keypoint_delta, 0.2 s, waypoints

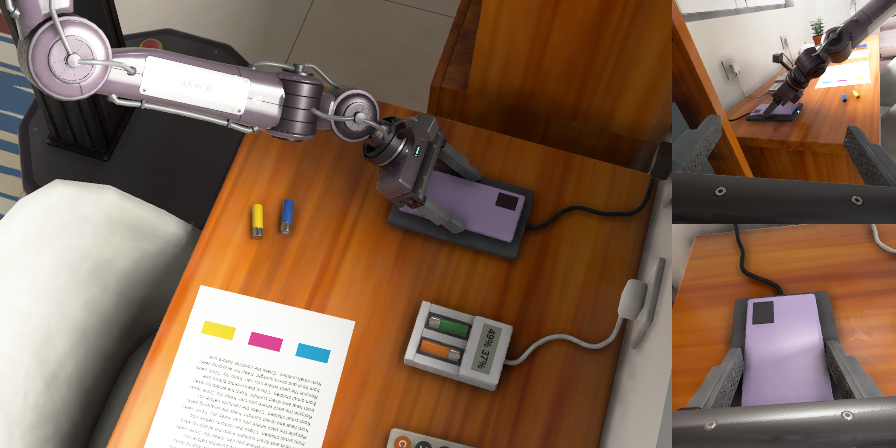R 170 1305 755, 75 61 -25, -32 0 -95, 73. L 44 1143 1184, 12 7 -99, -94 33 -9, 110. Camera 1333, 0 88 48, 100 0 0

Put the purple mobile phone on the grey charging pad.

R500500500507499521492500478 L500500500500500499500500499
